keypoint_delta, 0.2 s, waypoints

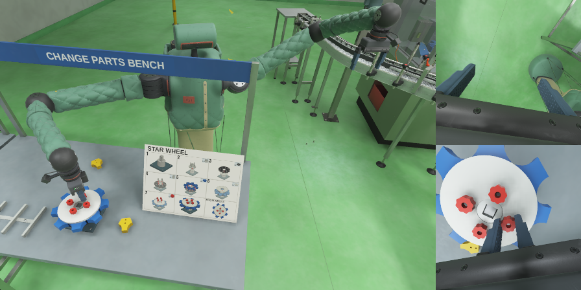R -535 856 644, 0 100 0, -54 0 84, 23. L 669 456 1074, 0 100 0, -99 0 -14, 110. Base. Camera 970, 2 66 75, 100 -3 0

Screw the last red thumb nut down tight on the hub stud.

R500499501481501517524501485 L500500500 B500500500
